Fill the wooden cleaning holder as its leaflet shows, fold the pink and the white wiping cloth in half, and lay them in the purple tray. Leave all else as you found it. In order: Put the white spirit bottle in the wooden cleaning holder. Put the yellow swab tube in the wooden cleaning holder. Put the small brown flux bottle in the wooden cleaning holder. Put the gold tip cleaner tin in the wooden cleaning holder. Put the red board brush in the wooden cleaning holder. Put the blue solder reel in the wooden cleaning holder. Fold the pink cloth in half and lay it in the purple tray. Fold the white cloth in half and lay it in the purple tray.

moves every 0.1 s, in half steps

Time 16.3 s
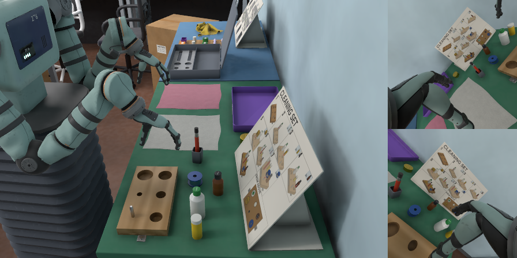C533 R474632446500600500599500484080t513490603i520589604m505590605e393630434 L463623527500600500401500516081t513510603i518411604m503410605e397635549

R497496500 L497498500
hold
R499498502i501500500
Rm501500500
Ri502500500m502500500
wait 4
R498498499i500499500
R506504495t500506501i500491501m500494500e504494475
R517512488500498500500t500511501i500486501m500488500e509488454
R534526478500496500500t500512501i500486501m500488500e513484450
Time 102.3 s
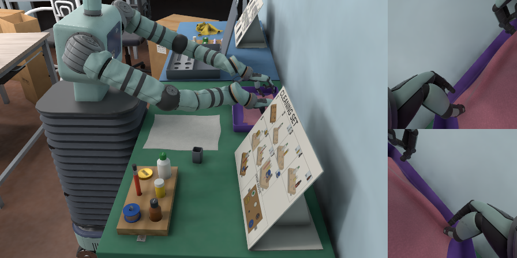C533 R575679553541591501591459503000t513532604i514545605m506538553e474631513 L579677602540591493410541516019t513483605i513439605m505463560e480633651

L469434504503506510500m500500502
L447438508504512518500
L424464508506518525500
L414492508508520529500m500500501
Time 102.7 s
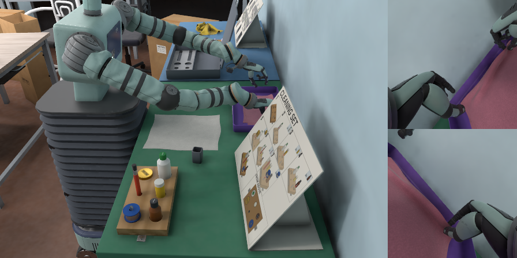C533 R575679553541591501591459503000t513532604i514545605m506538553e474631513 L571666603532595493408532522019t513483605i513439605m505463561e480626663

L414514508507520530500
L432524507506516525500
L463528502505510516500
L486522499503504510500
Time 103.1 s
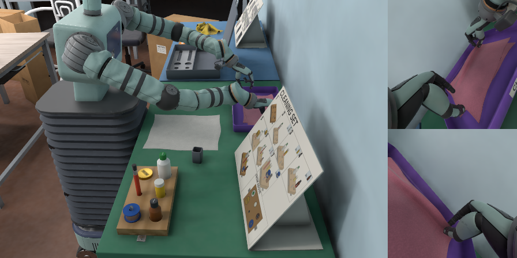C533 R575679553541591501591459503000t513532604i514545605m506538553e474631513 L554671605512599496407513535019t513483605i513439605m505463562e477625670

L494512498501502506500
L496504499
hold
hold
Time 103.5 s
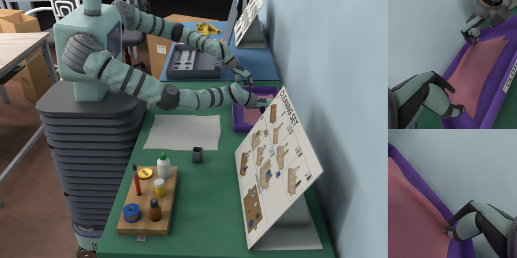C533 R575679553541591501591459503000t513532604i514545605m506538553e474631513 L554673605509599496407510536019t513483605i513439605m505463562e477625670

hold
L497504500
L497514500
L498522499
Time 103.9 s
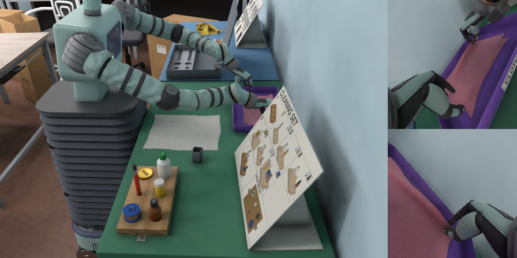C533 R575679553541591501591459503000t513532604i514545605m506538553e474631513 L554676605509599496407510536019t513483605i513439605m505463562e477626670

L498526499
L497524500
L497518500
L497508500
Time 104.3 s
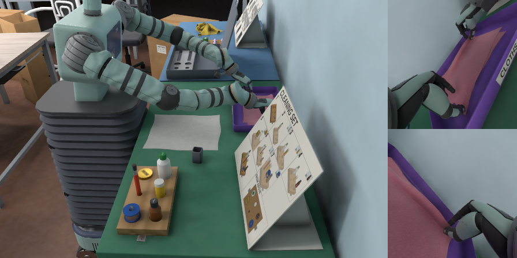C533 R575679553541591501591459503000t513532604i514545605m506538553e474631513 L554681606509600496407510536019t513483605i513439605m505463562e476629668

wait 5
L498498499
L498500499
hold
hold
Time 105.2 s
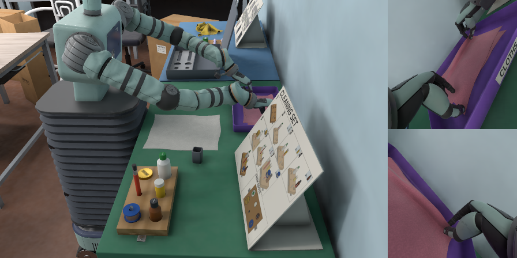C533 R575679553541591501591459503000t513532604i514545605m506538553e474631513 L554682606509599496407510536019t513483605i513439605m505463562e476629668

L498500499
L502500501
L509500504
L517500508
L517500510
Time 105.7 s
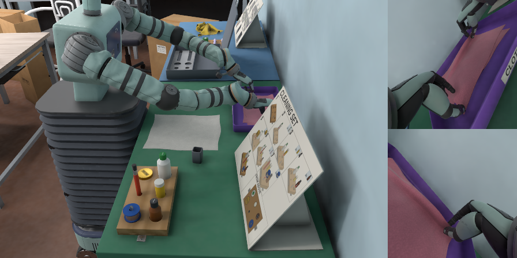C533 R575679553541591501591459503000t513532604i514545605m506538553e474631513 L556682606509600496407510536019t513483605i513439605m505463562e477628667

L516500509
L516500509
L517500510
L517500510
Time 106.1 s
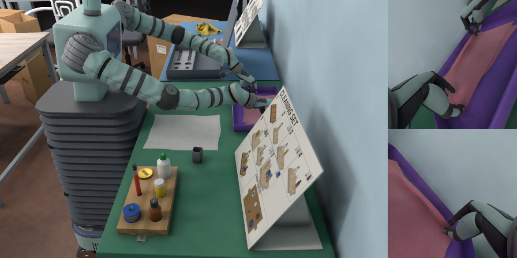C533 R575679553541591501591459503000t513532604i514545605m506538553e474631513 L560682608509600496407510536019t513483605i513439605m505463562e478627666

L512500507
L505500504
Lt499499500
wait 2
L500500503t499500500
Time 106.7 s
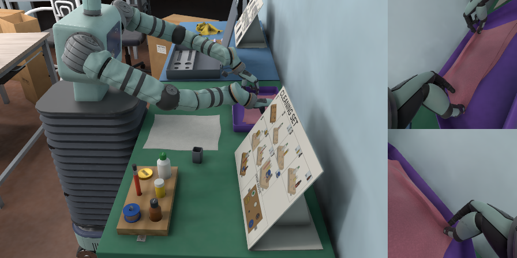C533 R575679553541591501591459503000t513532604i514545605m506538553e474631513 L562682609509600496407510536019t513482604i513439605m505463562e479627665

L505500506
L510500507
L510500507
L507500508
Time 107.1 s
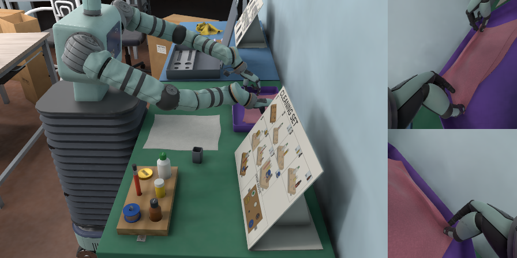C533 R575679553541591501591459503000t513532604i514545605m506538553e474631513 L564682611509600496407510536019t513482604i513439605m505463562e480626664

hold
Lt498501500
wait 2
R497494498t501506498i501495498m500500501
Rt500498500i500503500m500498503 L497498500
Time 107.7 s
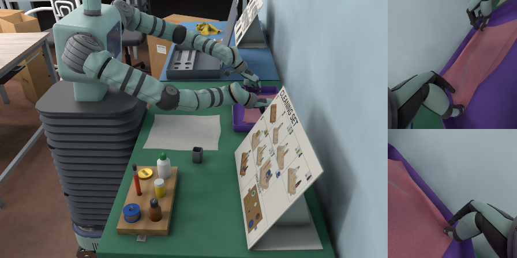C533 R575679553541591501591459503000t513532604i514545605m506538553e474631513 L564682611509600496407510536019t512482604i513439605m505463562e480626664

Rt500489501i499513501m500500505
R497496500t500486501i499516501m500499505 Lt500502500
Rt500487501m500500504
R497492500t500493500 L498496499
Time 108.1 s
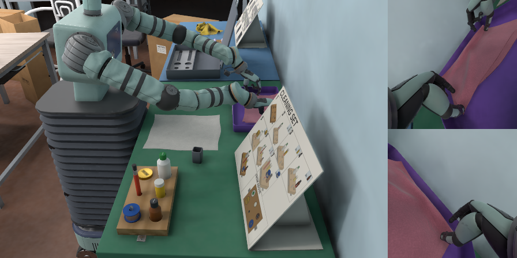C533 R575679553541591501591459503016t513519605i513560605m506536559e474631513 L564682611509600496407510536019t512482604i513439605m505463562e480626664

R497480498m500500504 L498482499
R495462496e508486483 L497462498
R483442492500500503500e506484462 L486436489t501500500
R465430484501500506500e498490446 L470420477500498503500t501499500
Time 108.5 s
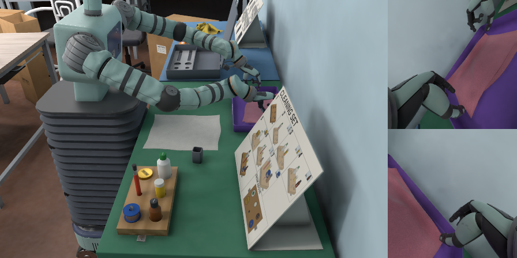C533 R574672552540592501592460503018t513518604i513561605m506536562e475629508 L563674610509599496407510536020t512483604i513439605m505463562e480623667

R437444470500500510500e483502430 L446434459502494504500
R416466459500500513500e470512420 L428458443502494504500
R404486451500502517500e462518421 L426478439499494504500
R403494450500502520500e460514427 L429490442499494504500
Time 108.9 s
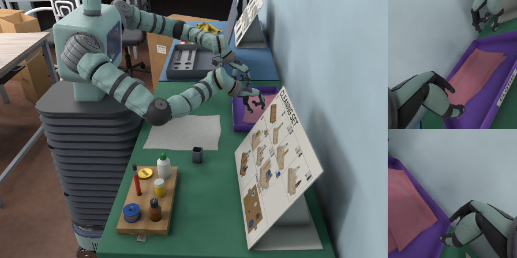C533 R557664544532595500595468502018t513518604i513561605m506536562e468632490 L550665600507600497406508532019t513483604i513439605m505463562e480622669

R403496452500502520500e458508433 L429496442501492506500
R403498452500502520500 L426498439502492507500
R403498452500502520500 L423498440502494504500
R402498451499500522500 L423498440502494504500
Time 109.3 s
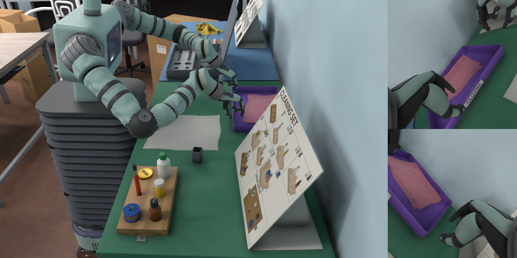C533 R533664533517599500599483501018t513518604i513561605m506536562e458633476 L532665585504600499404504526019t513483604i513439605m505463562e481625663

R400498453499500522500 L423498440501492506500
R403498452500502520500e452482441 L424496438501494506500
R406498455501502518500e450476443 L424498441502494504500
R411498458501502516500 L431498446502494504500
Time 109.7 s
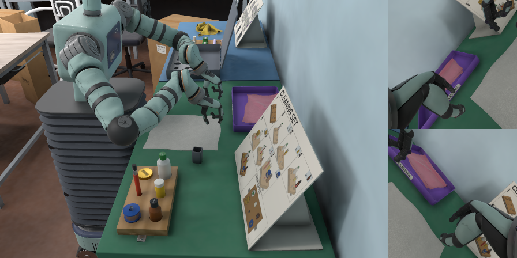C533 R512664523504600501600496500018t513518604i513561605m506536562e446630463 L515665572501600500402501521019t513483604i513439605m505463562e482630653

R430498467499502512500 L447496460
R456498479 L465496474
R479498492499500504500 L483498490
hold
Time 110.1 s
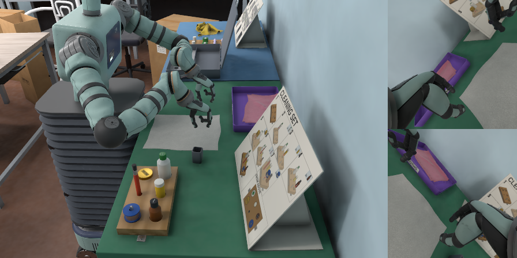C533 R504664519499600500600501500018t513518604i513561605m506536562e439627457 L509664567500600500402500520019t513483604i513439605m505463562e481633646

hold
hold
L497496500
hold
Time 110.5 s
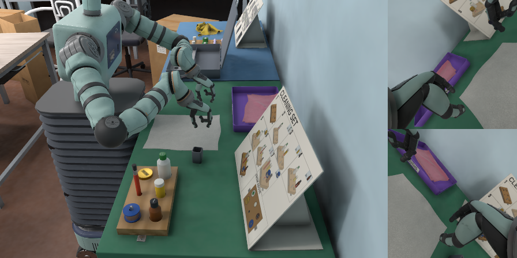C533 R504664519499600500600501500018t513518604i513561605m506536562e439627457 L509664567500600500402500520019t513483604i513439605m505463562e481633646

B496500500
B483499499
B468498499
B459498498
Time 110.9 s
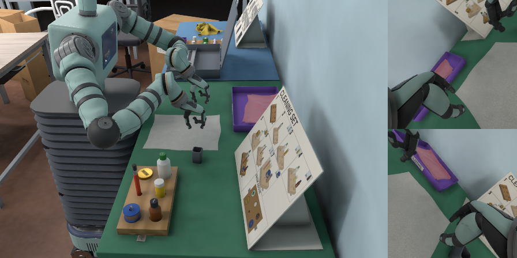C533 R495664519498600500600502500018t513518604i513561605m506536562e432627456 L501665567499600500402499521019t513483604i513439605m505463562e475633646

B458498498
B466498498
B482499499
hold
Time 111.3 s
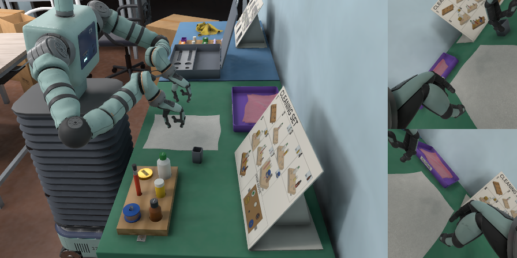C533 R480663518500600500600500499018t513518604i513561605m506536562e417627457 L485663567501600500402501521019t513483604i513439605m505463562e461633646

hold
hold
hold
hold
